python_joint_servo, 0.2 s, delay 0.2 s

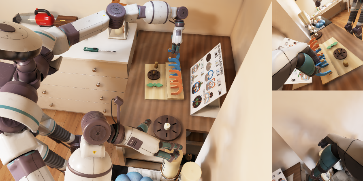R joints 68 48 -12 136 45 -106 104, 636 -257 525, 53 53 -66, 69 -72 -2, 119, tips 21 -14 152, 30 130 154, 6 130 155. L joints 106 48 -105 33 138 -90 -110, 782 583 171, 0 1 -100, 1 100 1, 1, tips 22 -47 153, 33 -69 154, 9 -68 154. Torso joints 502. Base. Camera 574 -627 1253, -4 62 -79, 100 3 -3
right.servo_j([1.186, 0.834, -0.203, 2.370, 0.779, -1.844, 1.811])
right.gripper.move(0.119)
right.move_thumb(0.021, -0.014, 0.152)
right.move_index(0.030, 0.130, 0.154)
right.move_middle(0.006, 0.130, 0.155)
left.servo_j([1.850, 0.836, -1.833, 0.578, 2.416, -1.567, -1.920])
left.gripper.move(0.001)
left.move_thumb(0.022, -0.047, 0.153)
left.move_index(0.033, -0.069, 0.154)
left.move_middle(0.009, -0.068, 0.154)
torso.move(0.502)
base.move(0.000, 0.000, 0.000)

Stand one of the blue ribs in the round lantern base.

right.servo_j([1.183, 0.834, -0.204, 2.370, 0.778, -1.844, 1.812])
left.servo_j([2.049, 0.962, -1.885, 0.859, 2.402, -1.488, -1.639])
left.gripper.move(0.000)
left.move_thumb(0.023, -0.058, 0.149)
left.move_index(0.032, -0.063, 0.153)
left.move_middle(0.009, -0.064, 0.152)
